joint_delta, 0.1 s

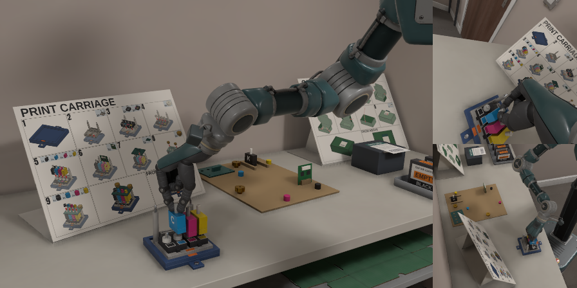R joints 31 27 -70 105 4 -77 70, 471 3 104, 0 0 -100, 100 1 0, 0, tips 15 37 124, 16 55 126, 7 44 66, -10 37 59, -21 41 52. Torso joints 911. Base. Camera 53 692 445, 42 -87 -26, -90 -44 1

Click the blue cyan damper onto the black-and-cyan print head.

R496499499494495506503501t501511496i502489496m500500500r500500500l500500500 B500500500
